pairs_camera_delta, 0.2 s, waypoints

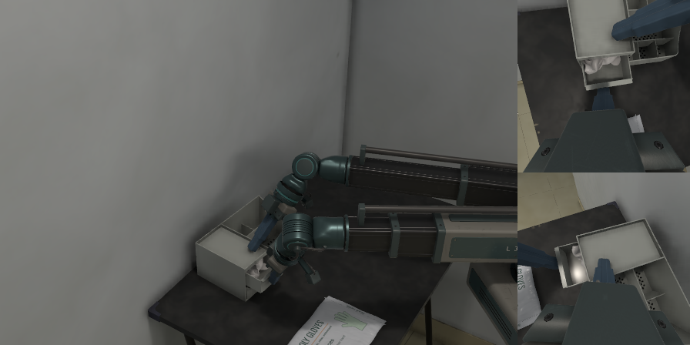R -12 179 1748, -53 82 20, -48 -49 72, 0. L 37 251 1688, -18 53 83, 67 -55 50, 0. Camera 1244, -1 -83 -56

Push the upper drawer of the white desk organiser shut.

R: position x=+0 y=+1 z=+0 rotation rx=+0.2 ry=-0.2 rz=-0.6 | L: position x=-12 y=-5 z=+7 rotation rx=+0.2 ry=-0.2 rz=+0.1
